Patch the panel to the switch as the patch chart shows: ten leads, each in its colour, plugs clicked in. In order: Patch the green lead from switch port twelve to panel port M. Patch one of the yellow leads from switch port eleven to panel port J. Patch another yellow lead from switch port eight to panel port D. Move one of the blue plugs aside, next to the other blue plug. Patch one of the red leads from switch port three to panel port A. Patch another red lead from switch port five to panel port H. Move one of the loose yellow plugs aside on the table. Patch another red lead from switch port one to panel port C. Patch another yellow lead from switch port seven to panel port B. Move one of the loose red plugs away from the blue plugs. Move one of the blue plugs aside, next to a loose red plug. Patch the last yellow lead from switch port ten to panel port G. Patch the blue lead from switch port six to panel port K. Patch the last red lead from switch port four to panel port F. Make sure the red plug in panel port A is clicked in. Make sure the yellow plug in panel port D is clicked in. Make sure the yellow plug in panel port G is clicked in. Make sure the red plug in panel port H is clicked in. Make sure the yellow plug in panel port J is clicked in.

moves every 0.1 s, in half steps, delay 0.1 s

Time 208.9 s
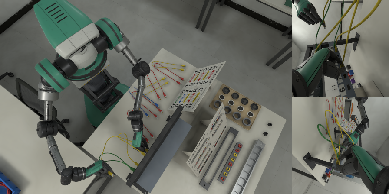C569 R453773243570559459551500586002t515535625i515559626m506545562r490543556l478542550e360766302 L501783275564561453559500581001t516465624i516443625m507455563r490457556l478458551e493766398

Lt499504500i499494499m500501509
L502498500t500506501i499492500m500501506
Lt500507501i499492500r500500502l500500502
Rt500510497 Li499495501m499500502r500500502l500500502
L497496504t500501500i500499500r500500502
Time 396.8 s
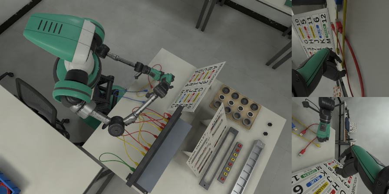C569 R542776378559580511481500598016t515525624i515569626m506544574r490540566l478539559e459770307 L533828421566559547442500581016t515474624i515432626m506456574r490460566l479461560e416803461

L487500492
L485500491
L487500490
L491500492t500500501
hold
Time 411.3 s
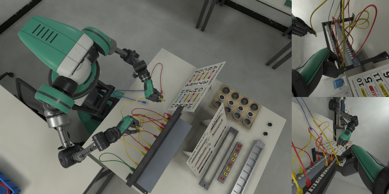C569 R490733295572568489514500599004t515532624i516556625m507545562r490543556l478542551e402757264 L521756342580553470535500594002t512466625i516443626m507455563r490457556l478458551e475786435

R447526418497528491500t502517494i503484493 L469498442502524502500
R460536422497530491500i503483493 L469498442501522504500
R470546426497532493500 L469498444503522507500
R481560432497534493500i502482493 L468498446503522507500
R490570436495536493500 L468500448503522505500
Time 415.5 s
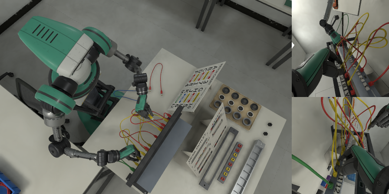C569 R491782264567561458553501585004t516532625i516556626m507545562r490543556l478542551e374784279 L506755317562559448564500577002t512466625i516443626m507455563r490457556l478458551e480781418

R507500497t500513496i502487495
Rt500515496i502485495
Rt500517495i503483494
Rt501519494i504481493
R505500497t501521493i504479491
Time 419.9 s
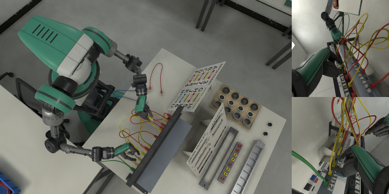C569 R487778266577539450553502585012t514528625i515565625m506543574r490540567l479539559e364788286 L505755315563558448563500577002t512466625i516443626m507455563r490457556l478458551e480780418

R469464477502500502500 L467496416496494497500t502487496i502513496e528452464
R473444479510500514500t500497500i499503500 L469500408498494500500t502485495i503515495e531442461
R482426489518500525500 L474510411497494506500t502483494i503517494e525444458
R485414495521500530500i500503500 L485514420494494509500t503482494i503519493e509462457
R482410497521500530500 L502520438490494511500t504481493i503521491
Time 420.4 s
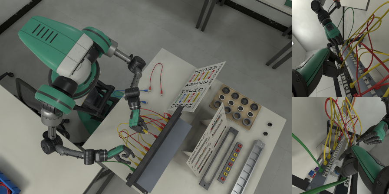C569 R481767262576543451553502585014t515526625i515567625m506543574r491540566l479539559e362783281 L498755295566557451559501581002t511465624i517442627m507455563r490457556l478458551e487768409

R475414494518500525500t500499500 L514520454488496512500t504480493i503522491
R459426489513502518500 L517516472488498510500i504522491
R444442483508502511500 L515510484491500507500t505480493i501520492
R432460472503500505500 Lt507487496i495512495
R427480466500496500500 Lt510492498i496508497r500500499
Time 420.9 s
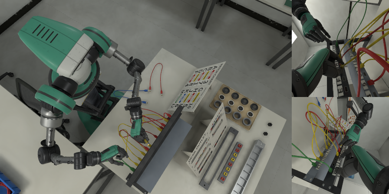C569 R472749259565563458554500584016t515525625i515568625m506544574r491540566l479539559e367769268 L500760284563559449556512582000t507463623i522445626m507455563r490457556l478458551e485768403

R436502459497496495500 Lt508494499i492508497
R452520460497496495500 Li498512496
R473526469497498495500 Lt502490498
R487524480497498495500 Lt500489497
R496514489
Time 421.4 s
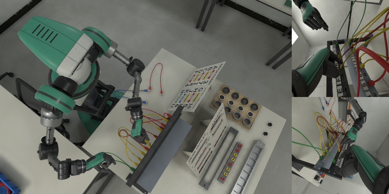C569 R459748251569560459551500586016t515525625i515568625m506544574r491540566l479539559e363775273 L501760284563559449556512582002t512466625i516443627m507455563r490457556l478458551e485768403

hold
hold
hold
hold
L502500498500498502500
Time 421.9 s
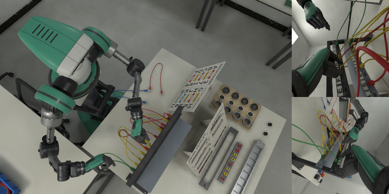C569 R458750249570559459551500586016t515525625i515568625m506544574r491540566l479539559e362777275 L501760284563559449556512582002t510466624i516443627m507455563r490457556l478458551e485768403

L504500499499496506500
L507500497498494510500
L507500497498494512500
L509500495498494510500
L509500495499496506500
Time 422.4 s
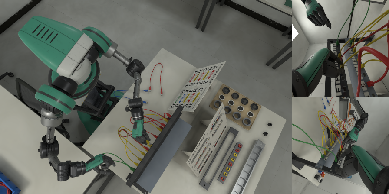C569 R458750250569559459551500586016t515525625i515568625m506544574r491540566l479539559e362777275 L502760284561562450552516584002t510466624i516443627m507455563r490457556l478458551e484768402

L509498495
L509498495500498502500
L509498495
L509500495t501488496i502513495
Lt500486495i502515494
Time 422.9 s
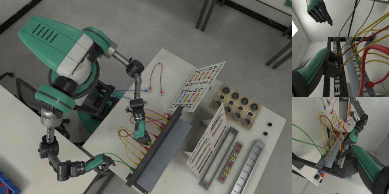C569 R458750250569559459551500586016t515525625i515568625m506544574r491540566l479539559e362777275 L503760283560564452549518585002t511466625i516443627m507455563r490457556l478458551e484768401

Lt500483495i503516494
Lt500480493i503517493
Lt499478493i503519493
Lt499477492i502520492
Lt499478492i503521491
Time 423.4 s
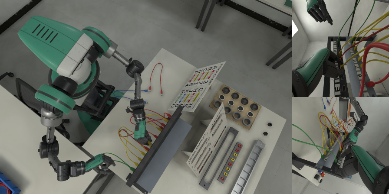C569 R458750250569559459551500586016t515525625i515568625m506544574r491540566l479539559e362777275 L504760282560564452549518585002t509467624i517445626m507455563r490457556l478458551e484768401

hold
Li501519491
hold
hold
L503500496t501469486i503527486r500500501
L501500494t502462481i503533481
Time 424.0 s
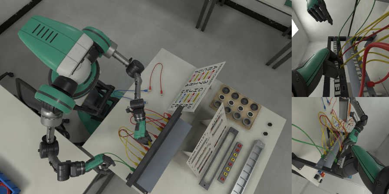C569 R458750250569559459551500586016t515525625i515568625m506544574r491540566l479539559e362777275 L504760282560564452549519585001t509466624i519445626m507455563r490457556l478458551e484768401

L506500491i504534480
L514500490t503462481i506535479
L518500489t502463482r500500499
L524502488
L529504486
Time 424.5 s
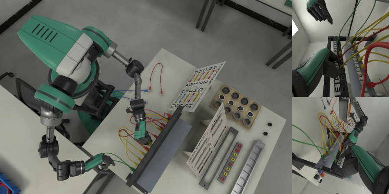C569 R457750250570559458551500586016t515525625i515568625m506544574r491540566l479539559e362777275 L504760282559564451549519585001t507467624i517447625m507455563r490457556l478458551e484767400

R505504497 L535504487t513461482i506533480
L539506486
L541508486
L538510488
hold
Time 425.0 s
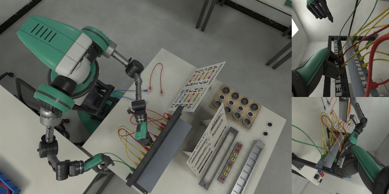C569 R457750250570558458551500586016t515525625i515568625m506544574r491540566l479539559e362777275 L506759280559564451550519585002t510468625i518448625m507455563r490457556l478458551e484766399

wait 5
L532510491
L530510493
L523510494
L515508494
L509506495
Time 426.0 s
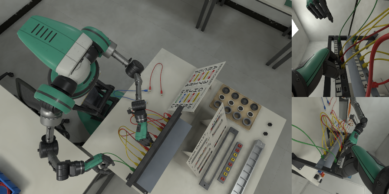C569 R457750250570558458551500586016t515525625i515568625m506544574r491540566l479539559e362777275 L506759280560564451549519585002t510468625i518448625m507455563r490457556l478458551e484766399

L505504495
L503504496
L501502496
L501502496
hold
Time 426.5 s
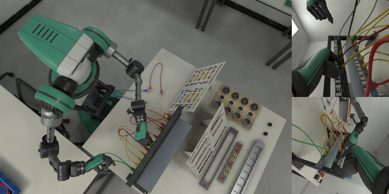C569 R458750250570559459551500586016t515525625i515568625m506544574r491540566l479539559e362777275 L505760280560564452549518585002t509468625i517448625m507455563r490457556l478458551e484766399

hold
hold
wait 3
L499502492t512457479i507535478
L498504489t512456478i507535477
L502504488
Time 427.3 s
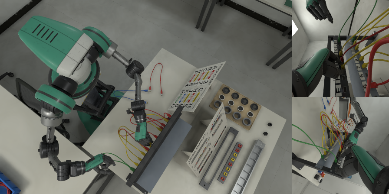C569 R458750250569559458551500586016t515525625i515568625m506544574r491540566l479539559e362777275 L505760280560564452549518585002t509469625i517448625m507455563r490457556l478458551e484766399

L511506486
L517506485
L521506483
L526508480
L530510479
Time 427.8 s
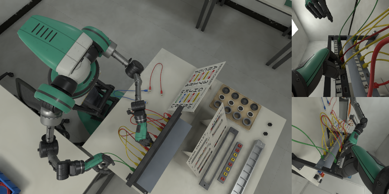C569 R457750251570558458551500586016t515525625i515568625m506544574r491540566l479539559e362777275 L506759280560564452549518585003t511469625i517449625m507455563r490457556l478458551e483765398

L530512479
hold
L530514481
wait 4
L528512480
L525512484
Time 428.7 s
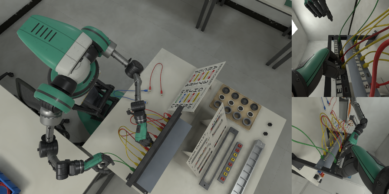C569 R457749251570558458551500586016t515525625i515568625m506544574r491540566l479539559e362777275 L506759280561564453548518586003t512470625i518449625m507455563r490457556l478458551e483765397

L520510487
L514508490
L510506491
L505504495
L503502496
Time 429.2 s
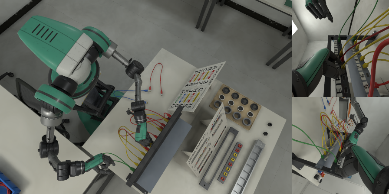C569 R458750250570559458551500586016t515525625i515568625m506544574r491540566l479539559e362777275 L506759280560564452548518586003t511470625i518449625m507455563r490457556l478458551e484765398

L501502496
L501500496
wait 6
L499502494
L499502492
L504504490
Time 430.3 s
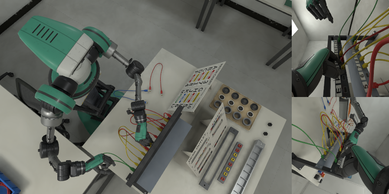C569 R458750250569559459551500586016t515525625i515568625m506544574r491540566l479539559e362777275 L506759280560564452549518585002t509469625i517449625m507455563r490457556l478458551e484766399

L510504487
L514504486
L521506483
L525508482
L530510481
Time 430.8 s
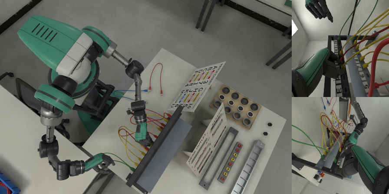C569 R457750251570558458551500586016t515525625i515568625m506544574r491540566l479539559e362777275 L506759280560564452549518585003t511470625i517449625m507455563r490457556l478458551e483765398

L530510481
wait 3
L530512481
hold
hold
L520508487
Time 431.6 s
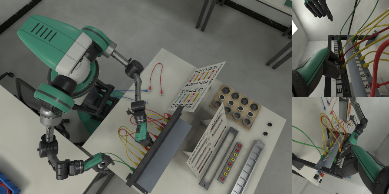C569 R457749251570558458551500586016t515525625i515568625m506544574r491540566l479539559e362777275 L506759280561564453548518586003t512470625i518449625m507455563r490457556l478458551e483765397

L511504494
L506500499
L502498502t506464486i504527485
Lt502487497i501510496
L504496503t501501500i500500499
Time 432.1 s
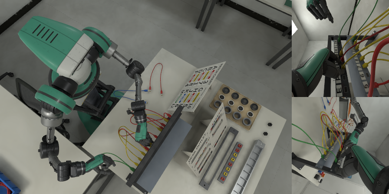C569 R458750249569559459551500586016t515525625i515568625m506544574r491540566l479539559e362777275 L506759280560564452549518585003t510469625i518448625m507455563r490457556l478458551e484766398

Lt501502500i500499500
L506498503t501502500i500499500
L505498505t501503500i500499500
Lt501505499i499495499m500500502r500501501l500501501
L501500504503502496500t502503499i498490499m500499504r500503503l500500503
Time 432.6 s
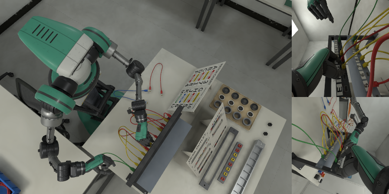C569 R458750249569559459551500586016t515525625i515568625m506544574r491540566l479539559e362777275 L506759281560564452549518585009t512473625i517443626m507455563r490457556l478458551e484766399

L500502502505504495500t503500500i498490499m500501506r500502506l500501504
L495504503508506491500t502498500i498492500m500503506l501503504
L493504503510508487500t501497500i499498501m500502505r500500503l501502505
L489504502512508486500t501498500m500501504r500500502l500500503
L489506502512508486500i500500501r500500502l500499503
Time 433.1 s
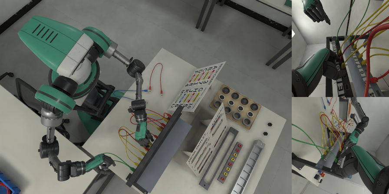C569 R458750250569559459551500586016t515525625i515568625m506544574r491540566l479539559e362777275 L506759282563562452554510584012t514473625i515434625m507457571r490460562l478461557e485764400

L492506501510506487500m500500502r500500502l500500502
L496506501508504491500m499499502r500500502
L496504499r500500502
Lr500500502l501500500
Li499496501
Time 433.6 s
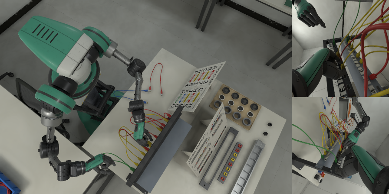C569 R458750250569559459551500586016t515525625i515568625m506544574r491540566l479539559e362777275 L505760282566560454557500582010t515472625i515437625m506457574r490460565l478461559e486762400

Li499495501
hold
Li499494501
hold
hold
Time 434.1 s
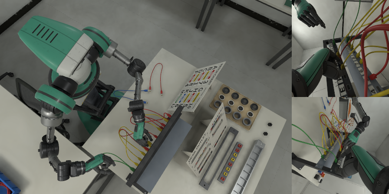C569 R458750250569559459551500586016t515525625i515568625m506544574r491540566l479539559e362777275 L505760282565560454558500582011t515472625i515437625m506456574r490460566l479461559e486762399

Lt500493499i500504500
Lt500493500
Li501506500
Lt500501500i501506500
Li501506500
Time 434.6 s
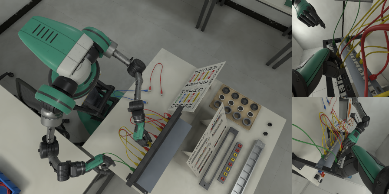C569 R458750250569559459551500586016t515525625i515568625m506544574r491540566l479539559e362777275 L505760282565560454558500582004t515467625i516441626m506456574r490460566l479461559e486762399

Lt501490497i501508497m500500499
Lt503473490i504521490m500500497r500500498l500500498
Lt505460481i507532481r500500497
L502498500t506459479i508535479m501500497l501500497
L504498501t505461479i508535478m501500497r500500497
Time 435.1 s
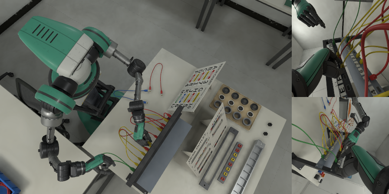C569 R458750250569559459551500586016t515525625i515568625m506544574r491540566l479539559e362777275 L505760282565560454557500582001t515465624i516443625m506456572r490460564l479460558e486762399

L507500497m500500497r500500497l501499498
L511500496m500500497l500500498
L515500494t505462480i508536478m500500497r500500497l500500498
L519502493
L522504491m500500497r500499497l500499498
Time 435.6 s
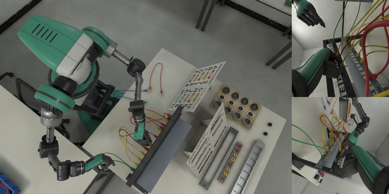C569 R458750250570559458551500586016t515525625i515568625m506544574r491540566l479539559e362777275 L505760282565560454558500582000t516464624i516443625m507456567r490460560l479460554e486762399

L526504490
L524504490500500500500m500500497l500499498
L524504492
Lm500499498r499499499l500499498
hold
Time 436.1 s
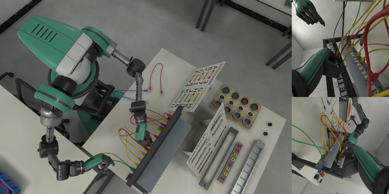C569 R457750250570559458551500586016t515525625i515568625m506544574r491540566l479539559e362777275 L506760281565560453558501581000t517464624i516443625m507456564r490459557l478459552e486761398

hold
Lr500499499
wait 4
L515504494
L509502497t502470486i505528485r500499500
L504500499t500489497i501510497
L502500500t500501500i500499500r500501500
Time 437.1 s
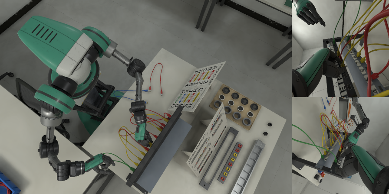C569 R458750250570559459551500586016t515525625i515568625m506544574r491540566l479539559e362777275 L506759281565560453558500581001t517465624i517442625m507455563r490457556l478458551e486761398

Lt500501500r500501500
Lt500502500i500499500
L502500498t500502500i500498500
L500500500t499505500i499495500m500500502r500500501l500501501
R503502507500498502500 L495494503i499494500m500499504r500502503l501503503
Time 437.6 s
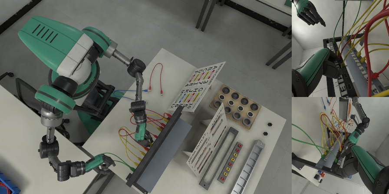C569 R458750250569559459551500586016t515525625i515568625m506544574r491540566l479539559e362777275 L507759281565560453558500582005t517468624i516440626m507455563r490458556l478458551e486761399

R507504517500496502500 L489488508t499502500i499495500m500501506r500501506l501502505
R510506536501490504500 L477476518t499504500i499491499m500500504
R516510553503486505500 L470468532i499495500m500502505r500500503l500500502
R521516568503480507500 L475470551502498502500t499503500i500498500r500500502l500500502
R525518579503478507500 L485478566503498505500m500501504r500500502e521496544
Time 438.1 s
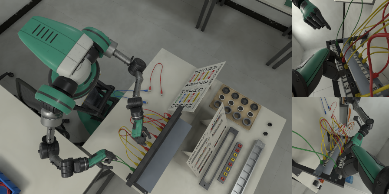C569 R461752258570561464545501589016t515525625i515568625m506544574r491540566l479539559e363777274 L502754285565560453558500582016t516474624i515430625m507456570r490460562l479461556e487761400

R527518583503476507500 L496484585505498507500t499501500r500500502l500500502e524498563
R526518585503476507500 L502486600507498507500m499500502r500500502l500500502
R525518583503476509500 L504488610507498507500r500500502
R521518583503474509500 L505488614507496507500l500500502
R517516582503474509500 L505490614507496509500m500500501
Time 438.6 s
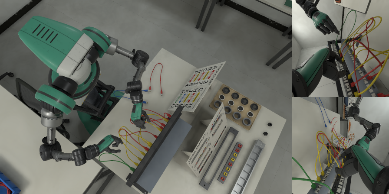C569 R467757279572567480526501597016t515525625i515568625m506544574r491540566l479539559e366775273 L501751309563565457556500583016t515475624i515431625m506457574r490460565l478461558e492762416

R515516582503474509500 L508494613507496509500
R511514583502474511500 L514502612505498507500l501500500
R507514580502472511500 L520510611503498505500
R505514580500472510500 L527522608
R506512576500474510500 L531532605
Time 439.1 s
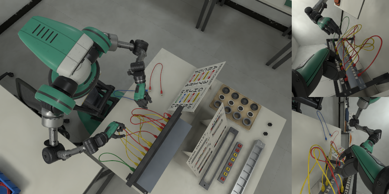C569 R470762300568573497503501600016t515525625i515568625m506544574r491540566l479539559e372773269 L505751336560569460554501584016t515475624i516431625m506457574r490460566l479461559e492764439

R504510563501478508500 L536538603502500500500
R504508549501484506500 L538538600
R501506531501490504500 L534534591
R501502516502494502500 L530528578
L521520556502502498500
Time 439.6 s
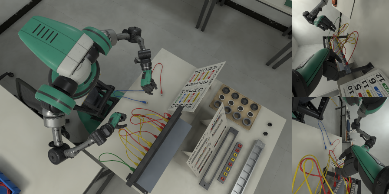C569 R471764313563577507489501599016t515525625i515568625m506544574r491540566l479539559e381772268 L513760361560569461554501584016t515475624i516431625m506457574r490460566l479461559e481764467

L513512535
L506506515
hold
hold
hold
hold
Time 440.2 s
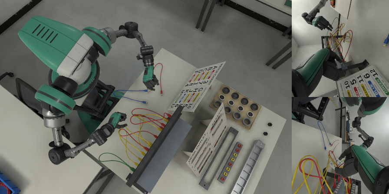C569 R471764313563577508488500599016t515525625i515568625m506544574r491540566l479539559e382773268 L516762367560569461555500584016t515475624i516431625m506457574r490460566l479461559e475761475

hold
R498498500
hold
R498500500
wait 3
B496500499
B483502499
B467505498
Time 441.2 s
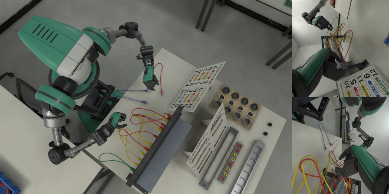C569 R471764313563577508488500599016t515525625i515568625m506544574r491540566l479539559e381773269 L516762367560569461555500584016t515475624i516431625m506457574r490460566l479461559e475761475

B456506498
B455506497
B464505498
B481503499
hold
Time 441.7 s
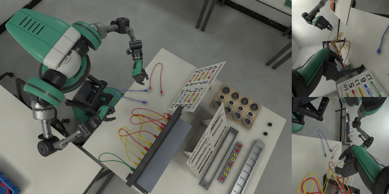C569 R452763324564577507489501599016t515525625i515568625m506544574r491540566l479539559e364773279 L498761377561569460556500583016t515475624i516431625m506457574r490460566l479461559e460761485

hold
hold
hold
hold
hold
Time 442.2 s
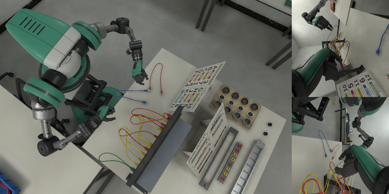C569 R453764323563577507488500599016t515525625i515568625m506544574r491540566l479539559e363773279 L499762377560569460556500583016t515475624i516431625m506457574r490460566l479461559e459761485

hold
hold
hold
hold
R503506509 L503504507
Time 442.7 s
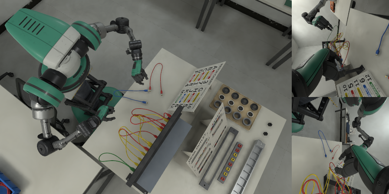C569 R453764323563577507488500599016t515525625i515568625m506544574r491540566l479539559e363773280 L499762377560569460556500583016t515475624i516431625m506457574r490460566l479461559e459761485

R510518516 L510512514498500498500
R519538532500498502500 L522526526497502495500
R527554547 L528540539497502493500
R535568560500500500500 L535552548495500493500
R540576567500504498500 L534562552495498493500
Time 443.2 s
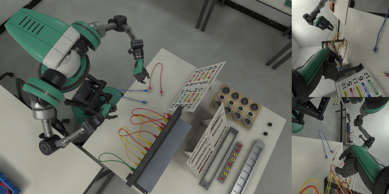C569 R456771329562578508488500599016t515525625i515568625m506544574r491540566l479539559e366775282 L502767381562567458556500583016t515475624i516431625m506457574r490460566l479461559e454761491

R543580570501508494500 L528568551495496493500
R545580570502512490500 L520574552497492493500
R547578571500516486500 L512578551497488493500
R549578571501518484500 L504582551499486496500
R551580569501520484500 L495586556499482496500
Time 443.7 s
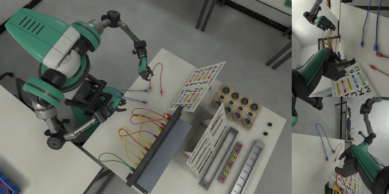C569 R468791346567575503495500600016t515525625i515568625m506544574r491540566l479539559e369785291 L509784394567562459552500585016t515475624i516431625m506457574r490460566l479461559e441761499

R556580566501522484500e506552574 L490588559498478498500
R563578561499522484500e511548581 L484590562500476498500
R568576554499524484500 L482588560500474498500
R570568544499522484500 L481582556500476498500
R565558533498520486500 L482572550500478498500
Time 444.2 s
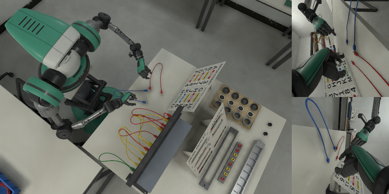C569 R483810361575565490513501599016t515525625i515568625m506543574r491540566l479539559e373797309 L507806410575559471536500593016t515475624i516431625m506457574r490460566l479461559e420769502

R549542522498514489500 L486552536500484498500
R530526513499510494500 L490532523500490498500
R513512504 L494514509
L497504504500498500500
L500500500
